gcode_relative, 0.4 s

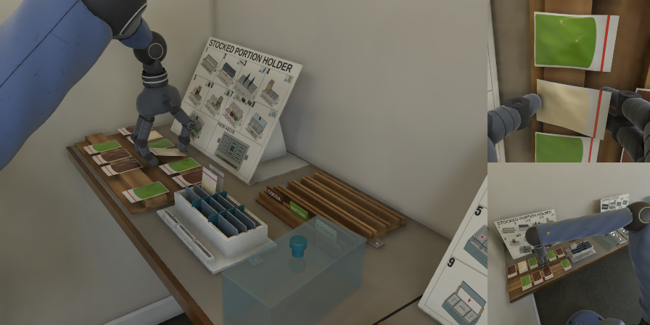R 714 182 31, 8 1 -100, -100 -6 -8, 66, tips 0 -45 177, 15 44 178, -15 44 178. Base. Camera 343 -853 518, 45 78 -44, 86 -50 -1

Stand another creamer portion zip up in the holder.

G91 G1 X0.8 Y0.3 Z5.1 A0.4 B-7.8 C0.0 S52.2
M100 (thumb) 0.0 5.6 0.3
M100 (index) 0.0 -5.5 0.2
M100 (middle) 0.0 -5.4 0.2
